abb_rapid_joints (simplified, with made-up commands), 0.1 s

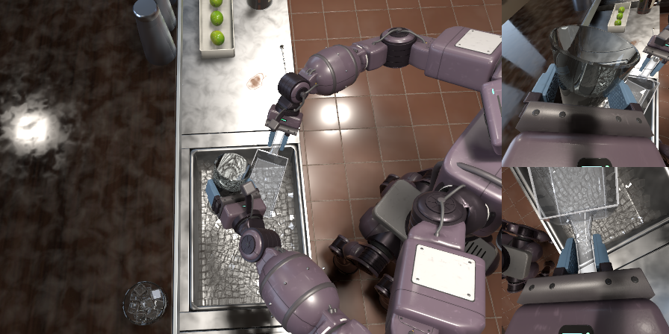R joints 86 11 -59 73 -89 66 -45, 580 248 957, -23 60 -76, 91 40 5, 26. L joints 80 129 -84 125 -129 -11 26, 546 478 1149, 89 -35 -29, -45 -80 -39, 79. Torso joints 187. Camera 306 654 2058, 24 -25 -94, -74 -67 -1
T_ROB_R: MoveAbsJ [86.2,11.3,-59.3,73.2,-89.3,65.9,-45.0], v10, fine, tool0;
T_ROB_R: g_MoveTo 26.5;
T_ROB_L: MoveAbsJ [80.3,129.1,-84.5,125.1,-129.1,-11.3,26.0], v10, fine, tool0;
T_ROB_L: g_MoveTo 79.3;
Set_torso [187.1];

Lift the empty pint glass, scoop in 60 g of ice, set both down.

T_ROB_R: MoveAbsJ [84.6,13.9,-58.4,77.8,-88.3,65.9,-42.6], v200, fine, tool0;
T_ROB_R: g_MoveTo 0.0;
T_ROB_L: MoveAbsJ [80.4,129.2,-84.4,125.3,-129.0,-11.1,25.9], v20, fine, tool0;
T_ROB_L: g_MoveTo 69.4;
